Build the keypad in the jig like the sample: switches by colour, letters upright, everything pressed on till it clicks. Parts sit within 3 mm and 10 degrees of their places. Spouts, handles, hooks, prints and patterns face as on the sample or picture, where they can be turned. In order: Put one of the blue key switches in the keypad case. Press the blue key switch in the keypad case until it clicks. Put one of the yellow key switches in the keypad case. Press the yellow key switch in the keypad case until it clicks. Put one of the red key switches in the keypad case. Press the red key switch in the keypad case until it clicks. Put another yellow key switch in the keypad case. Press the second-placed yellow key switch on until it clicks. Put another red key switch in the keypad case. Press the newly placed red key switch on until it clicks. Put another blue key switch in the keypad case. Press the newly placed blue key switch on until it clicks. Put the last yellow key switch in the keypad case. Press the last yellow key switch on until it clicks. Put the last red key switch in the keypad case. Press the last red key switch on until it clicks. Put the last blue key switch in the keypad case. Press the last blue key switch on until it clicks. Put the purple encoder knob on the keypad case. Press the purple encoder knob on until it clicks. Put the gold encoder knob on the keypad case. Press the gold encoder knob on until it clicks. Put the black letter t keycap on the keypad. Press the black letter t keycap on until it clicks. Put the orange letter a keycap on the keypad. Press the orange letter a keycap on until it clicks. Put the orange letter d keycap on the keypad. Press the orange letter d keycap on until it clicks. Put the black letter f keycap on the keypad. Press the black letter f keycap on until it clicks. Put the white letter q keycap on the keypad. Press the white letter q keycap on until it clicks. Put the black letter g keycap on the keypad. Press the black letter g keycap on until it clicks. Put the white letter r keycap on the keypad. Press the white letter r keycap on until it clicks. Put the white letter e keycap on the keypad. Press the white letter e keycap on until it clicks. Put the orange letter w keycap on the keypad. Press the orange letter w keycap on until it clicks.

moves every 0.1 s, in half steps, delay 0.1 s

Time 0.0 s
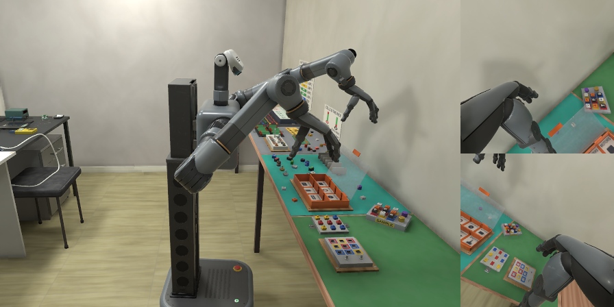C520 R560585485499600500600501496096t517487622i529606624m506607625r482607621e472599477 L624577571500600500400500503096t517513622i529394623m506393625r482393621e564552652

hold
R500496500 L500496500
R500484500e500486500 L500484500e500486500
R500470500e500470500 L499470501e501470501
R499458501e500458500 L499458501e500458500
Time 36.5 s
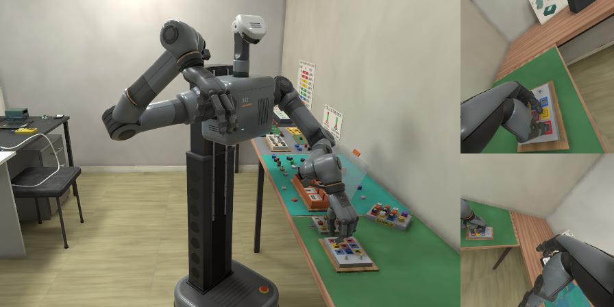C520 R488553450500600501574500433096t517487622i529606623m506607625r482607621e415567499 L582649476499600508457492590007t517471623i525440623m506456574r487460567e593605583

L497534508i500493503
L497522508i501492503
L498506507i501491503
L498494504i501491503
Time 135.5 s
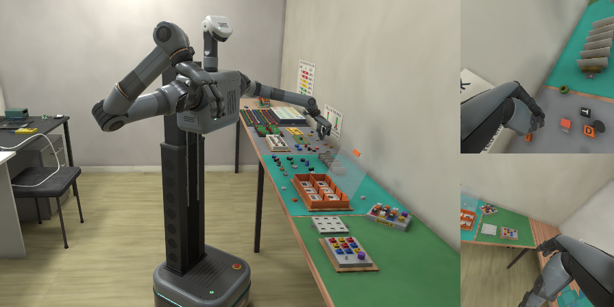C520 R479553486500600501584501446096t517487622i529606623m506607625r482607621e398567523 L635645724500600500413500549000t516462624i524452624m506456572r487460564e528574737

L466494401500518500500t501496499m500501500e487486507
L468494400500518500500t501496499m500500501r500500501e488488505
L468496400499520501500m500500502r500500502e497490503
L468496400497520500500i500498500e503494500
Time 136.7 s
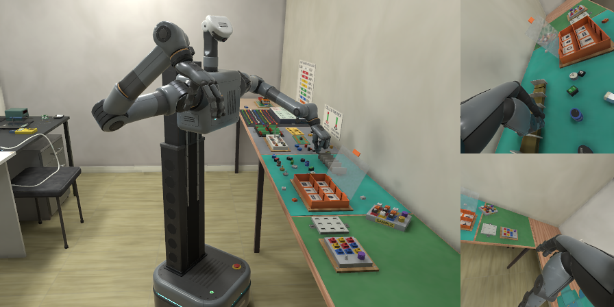C520 R479553486500600501584501446096t517487622i529606623m506607625r482607621e398567523 L613643660500600500440500580000t516462624i524451624m506456573r487459565e534570736

L466504398499520501500
L469504401499518499500
L467504402497518500500
L469502407499518501500
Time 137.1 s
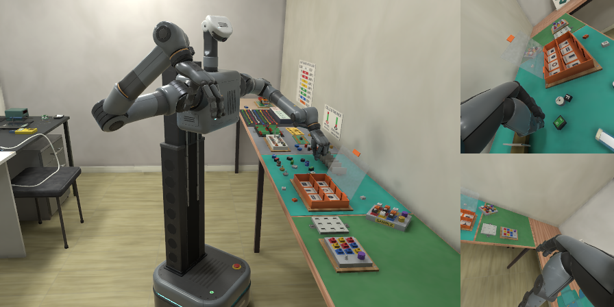C520 R479553486500600501584501446096t517487622i529606623m506607625r482607621e398567523 L606644638500600500452500588000t515462624i524452624m506456573r487459565e544575730

L474496415500516500500
L483490426499512499500
L491486437497510500500
L498480445499510501500
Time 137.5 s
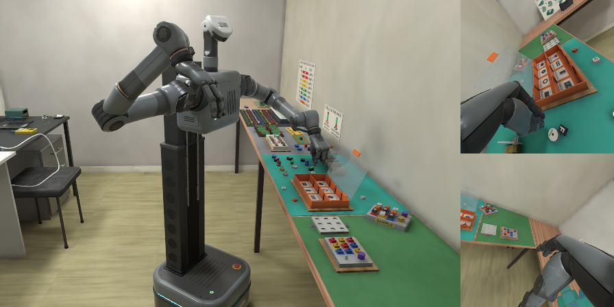C520 R479553486500600501584501446096t517487622i529606623m506607625r482607621e398567523 L600644619500600500463500593000t515462624i524452624m506456573r487459565e552584722

L499478449499510501500i500498500
L499480449500510500500
L500482446500508500500
L501480439500510500500
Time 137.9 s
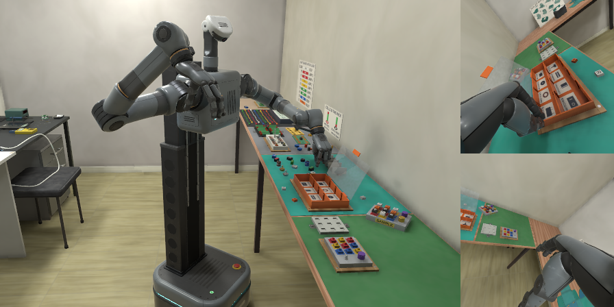C520 R479553486500600501584501446096t517487622i529606623m506607625r482607621e398567523 L600639608500600500470500595000t515462624i524452624m506456573r487459565e559589714

L501480436499512499500
L502480431497512500500
L500484426499512501500
L500486424500514500500
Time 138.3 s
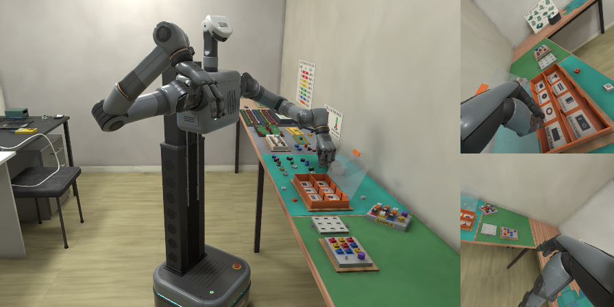C520 R479553486500600501584501446096t517487622i529606623m506607625r482607621e398567523 L600635593500600500478500598000t515462624i524452624m506456573r487459565e566593702

L500488426500512500500
L500490435500510500500
L501494453499508499500
L500498473499506499500
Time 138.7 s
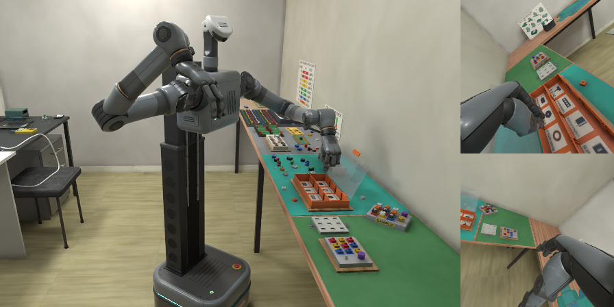C520 R479553486500600501584501446096t517487622i529606623m506607625r482607621e398567523 L600632576500600500488500599000t515462624i524452624m506456573r487459565e573595685

L499500490
hold
hold
hold
